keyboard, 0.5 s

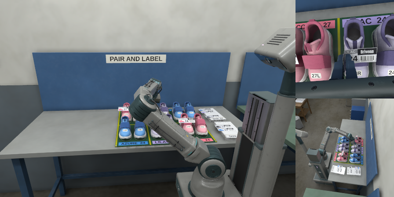R 16 494 1194, -13 86 50, 99 7 14, 4. Base. Camera 585, 0 34 94, 100 -1 0

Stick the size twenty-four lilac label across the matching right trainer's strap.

> d1 f4 z3
